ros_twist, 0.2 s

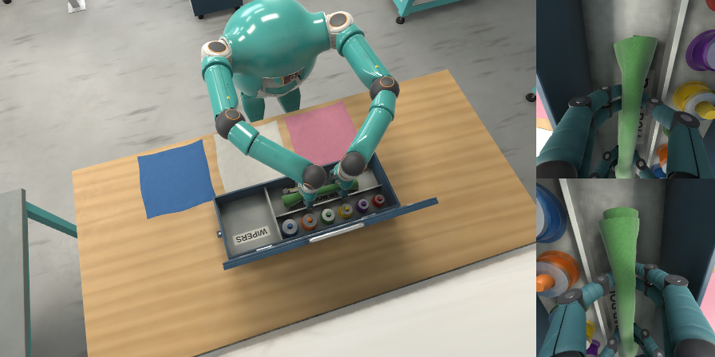R 611 -65 39, -14 -1 -99, -99 1 14, 15, tips 0 -18 144, 12 13 146, -12 14 145. L 608 62 39, -13 1 -99, 99 -1 -13, 15, tips 0 24 144, 12 -8 146, -12 -7 146. Base. Camera 983 -284 1180, -38 9 -92, 28 96 -2

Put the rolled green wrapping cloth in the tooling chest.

right_twist: {linear: {x: 0.000, y: -0.001, z: -0.019}, angular: {x: 0.00, y: 0.00, z: 0.00}}
right_gripper: {position: 0.000}
right_thumb: {thumb_x: 0.000, thumb_y: 0.000, thumb_z: 0.000}
right_index: {index_x: 0.000, index_y: 0.000, index_z: 0.000}
right_middle: {middle_x: 0.000, middle_y: 0.000, middle_z: 0.000}
left_twist: {linear: {x: 0.001, y: -0.001, z: -0.024}, angular: {x: 0.00, y: 0.00, z: 0.00}}
left_gripper: {position: 0.000}
left_thumb: {thumb_x: 0.000, thumb_y: 0.000, thumb_z: 0.000}
left_index: {index_x: 0.000, index_y: 0.000, index_z: 0.000}
left_middle: {middle_x: 0.000, middle_y: 0.000, middle_z: 0.000}
cmd_vel: {linear: {x: 0.000, y: 0.000}, angular: {z: 0.00}}
